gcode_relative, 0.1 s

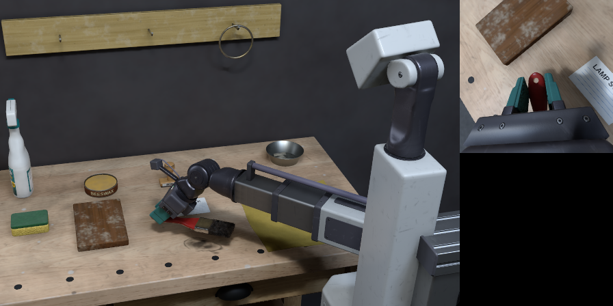R 517 508 67, 32 57 -76, 87 -50 0, 30. Base. Camera -934 716 1075, 84 -23 -49, -25 -97 2

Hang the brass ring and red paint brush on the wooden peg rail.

G91 G1 X0.1 Y-0.1 Z9.5 A0.0 B0.0 C0.0 S22.6
